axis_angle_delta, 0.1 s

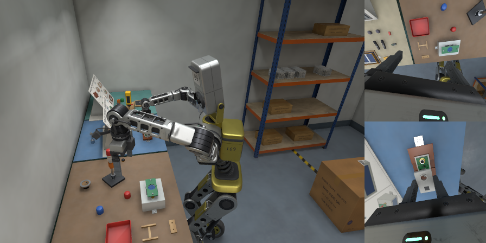R 499 -345 76, 0 1 -100, -92 -38 0, 39. L 364 415 397, 0 0 -100, 0 -100 0, 110. Base. Camera 56 1101 991, 11 -86 -49, -99 -14 2

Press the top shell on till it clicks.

right position: 0.6 -1.8 -1.1; rotation: -0.30 0.10 -0.95 1.6; gripper: 3.0
left position: 0.0 0.0 0.0
base: 0.0 0.0 0.0
